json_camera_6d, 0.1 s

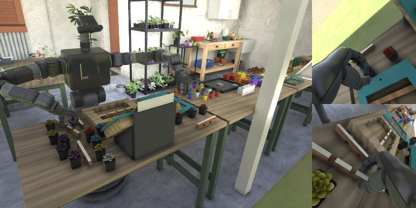R -483 126 1114, -3 91 41, 62 -31 72, 25, tips 15 27 124, 24 67 125, 7 67 125, -10 40 66, -22 39 60. L 168 -72 1293, -3 91 41, -60 -34 72, 25, tips 15 -27 124, 24 -66 125, 7 -67 126, -10 -40 66, -21 -39 59. Base. Camera 627, 3 -91 -41
{"right": {"position": [-0.483, 0.126, 1.114], "rotation": [-0.786, -0.276, 0.552, 0.617, -0.307, 0.725], "gripper": 0.025, "thumb": [0.015, 0.027, 0.124], "index": [0.024, 0.067, 0.125], "middle": [0.007, 0.067, 0.125], "ring": [-0.010, 0.040, 0.066], "little": [-0.022, 0.039, 0.060]}, "left": {"position": [0.168, -0.072, 1.293], "rotation": [-0.797, 0.224, -0.561, -0.604, -0.342, 0.720], "gripper": 0.025, "thumb": [0.015, -0.027, 0.124], "index": [0.024, -0.066, 0.125], "middle": [0.007, -0.067, 0.126], "ring": [-0.010, -0.040, 0.066], "little": [-0.021, -0.039, 0.059]}, "base": [0.000, 0.000, 0.000]}

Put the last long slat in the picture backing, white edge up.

{"right": {"position": [-0.484, 0.132, 1.117], "rotation": [-0.790, -0.275, 0.547, 0.612, -0.309, 0.728], "gripper": 0.025, "thumb": [0.015, 0.027, 0.124], "index": [0.024, 0.066, 0.126], "middle": [0.007, 0.066, 0.125], "ring": [-0.010, 0.040, 0.065], "little": [-0.021, 0.039, 0.060]}, "left": {"position": [0.168, -0.072, 1.293], "rotation": [-0.797, 0.224, -0.561, -0.604, -0.342, 0.720], "gripper": 0.025, "thumb": [0.015, -0.027, 0.124], "index": [0.024, -0.067, 0.125], "middle": [0.006, -0.066, 0.125], "ring": [-0.010, -0.040, 0.066], "little": [-0.020, -0.039, 0.059]}, "base": [0.000, 0.000, 0.000]}
